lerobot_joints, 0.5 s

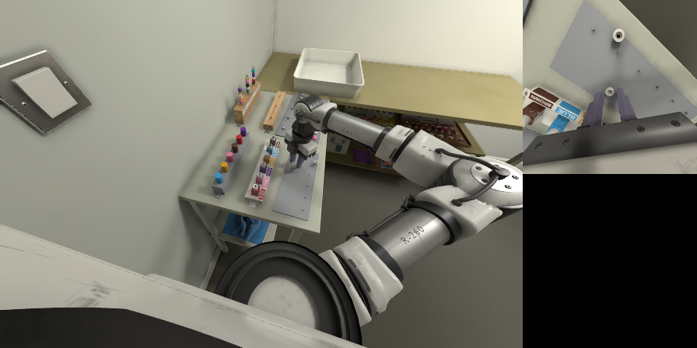R joints 54 100 -93 112 -81 83 97, 703 12 42, 0 0 -100, -64 -76 0, 25. Torso joints 540. Camera 242 20 543, 59 16 -79, 27 -96 0
{"j1.pos": 54.3, "j2.pos": 100.5, "j3.pos": -93.3, "j4.pos": 111.5, "j5.pos": -81.4, "j6.pos": 83.1, "j7.pos": 96.5, "grip.pos": 23, "t1.pos": 539.6}

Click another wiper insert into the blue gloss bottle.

{"j1.pos": 54.1, "j2.pos": 99.9, "j3.pos": -94.4, "j4.pos": 111.6, "j5.pos": -82.4, "j6.pos": 82.4, "j7.pos": 96.7, "grip.pos": 23, "t1.pos": 539.7}
